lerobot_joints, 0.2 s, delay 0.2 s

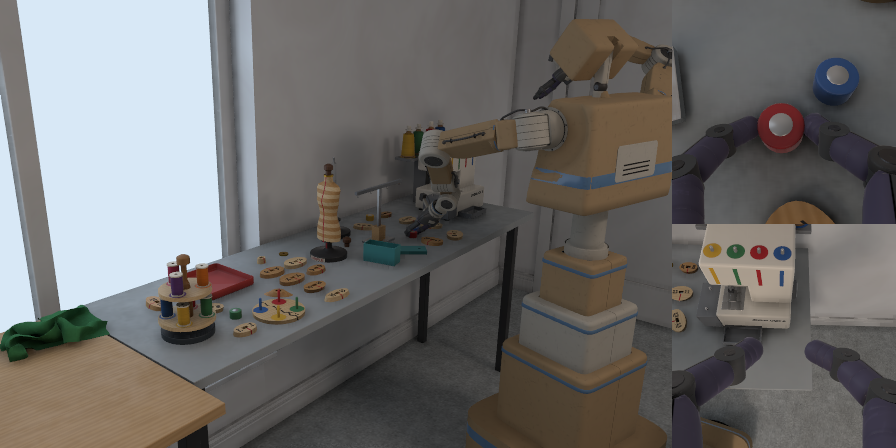R joints 149 54 -110 106 -71 12 -139, 489 -324 481, 68 18 -71, 26 -97 -1, 28, tips 0 -23 146, 0 22 147. L joints 78 22 -125 82 -20 -45 -132, 557 211 18, 71 1 -71, 1 -100 0, 27, tips 0 20 147, 0 -24 147. Torso joints 485. Base. Camera -1075 1644 721, 79 -53 -30, -56 -83 0
{"right_j1.pos": 148.8, "right_j2.pos": 54.2, "right_j3.pos": -110.1, "right_j4.pos": 105.8, "right_j5.pos": -70.7, "right_j6.pos": 11.6, "right_j7.pos": -138.6, "right_grip.pos": 22, "right_thumb_x.pos": 0.0, "right_thumb_y.pos": -22.7, "right_thumb_z.pos": 146.0, "right_index_x.pos": 0.0, "right_index_y.pos": 22.2, "right_index_z.pos": 146.9, "left_j1.pos": 78.5, "left_j2.pos": 22.0, "left_j3.pos": -125.1, "left_j4.pos": 81.6, "left_j5.pos": -20.5, "left_j6.pos": -44.5, "left_j7.pos": -131.6, "left_grip.pos": 22, "left_thumb_x.pos": 0.0, "left_thumb_y.pos": 20.4, "left_thumb_z.pos": 146.5, "left_index_x.pos": 0.0, "left_index_y.pos": -23.6, "left_index_z.pos": 147.0, "t1.pos": 485.2, "forward.pos": 0.0, "left.pos": 0.0, "turn_left.pos": 0.0}

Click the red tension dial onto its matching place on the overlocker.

{"right_j1.pos": 148.8, "right_j2.pos": 54.3, "right_j3.pos": -110.0, "right_j4.pos": 105.8, "right_j5.pos": -70.8, "right_j6.pos": 11.6, "right_j7.pos": -138.6, "right_grip.pos": 23, "right_thumb_x.pos": 0.0, "right_thumb_y.pos": -22.9, "right_thumb_z.pos": 146.5, "right_index_x.pos": 0.0, "right_index_y.pos": 22.1, "right_index_z.pos": 147.0, "left_j1.pos": 82.0, "left_j2.pos": 24.3, "left_j3.pos": -122.9, "left_j4.pos": 86.7, "left_j5.pos": -25.4, "left_j6.pos": -45.2, "left_j7.pos": -130.0, "left_grip.pos": 8, "left_thumb_x.pos": 0.0, "left_thumb_y.pos": -1.1, "left_thumb_z.pos": 136.5, "left_index_x.pos": 0.0, "left_index_y.pos": 8.9, "left_index_z.pos": 131.7, "t1.pos": 485.2, "forward.pos": 0.0, "left.pos": 0.0, "turn_left.pos": 0.0}
